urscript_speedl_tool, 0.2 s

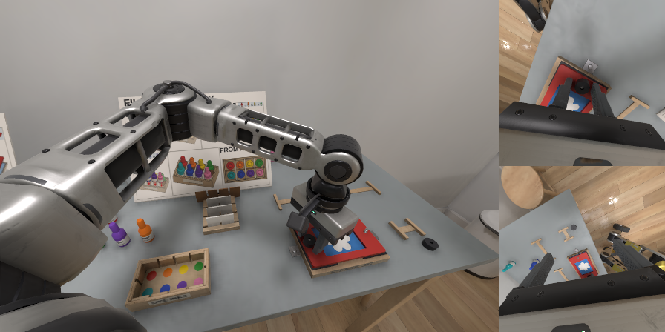R 428 132 195, 0 100 0, -2 0 -100, 110. L 133 356 226, 0 100 0, -49 0 87, 36. Base. Head 29 35. Camera 398, 0 58 82, 100 0 0

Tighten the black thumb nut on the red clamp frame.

speedl(in_tool([0.000, 0.000, 0.000, 0.00, 0.00, 0.00]), a=5) # right
rq_move(0) # right
speedl(in_tool([0.001, -0.001, 0.000, -0.03, -0.02, -2.25]), a=5) # left
rq_move(172) # left
set_base([0.000, 0.000, 0.00])
set_head([0.00, 0.00])
